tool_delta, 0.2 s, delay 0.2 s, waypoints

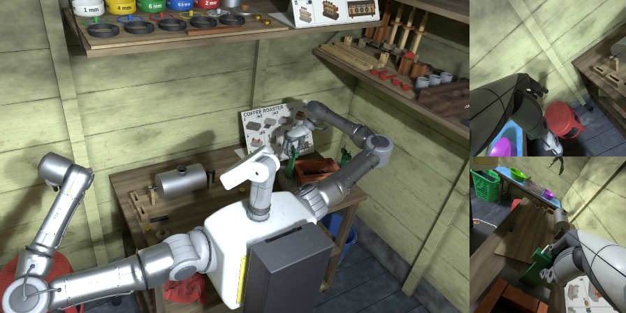R 335 993 1445, -1 100 -7, -97 -3 -24, 3, tips 17 40 134, 25 59 135, 6 59 136, -12 56 130. L -499 880 955, 0 100 0, 49 0 -87, 104, tips 9 10 133, 25 -112 135, 7 -113 135, -11 -113 131. Base. Camera 1202, 4 58 82, 100 -7 0

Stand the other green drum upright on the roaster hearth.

R499500510500500499497t496518494i498490496m500495498r500498499 L499500500500500500500 B501500500
